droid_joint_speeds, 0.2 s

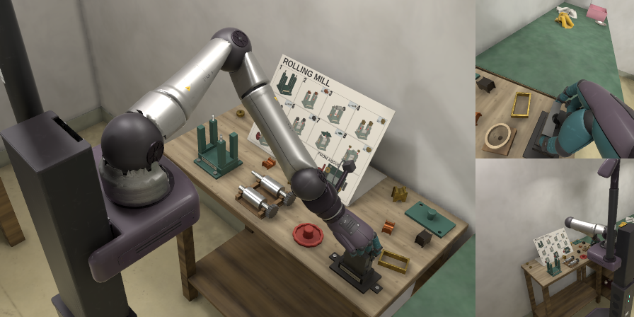R joints -16 85 -53 110 -26 -26 138, 469 -296 104, 39 0 -92, -1 -100 0, 36, tips 15 11 124, 15 81 125, 6 45 63, -10 42 56, -22 42 51. Torso joints 871. Base. Camera -314 -701 1085, 52 56 -65, 73 -68 0

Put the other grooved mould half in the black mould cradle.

[0.00, 0.07, 0.02, -0.04, 0.06, 0.00, 0.00, 0.78, 0.000, 0.000, 0.000, 0.000, 0.000, 0.000, 0.000, 0.000, 0.000, 0.000, 0.000, 0.000, 0.000, 0.000, 0.000, 0.000, 0.000, 0.000, 0.00]
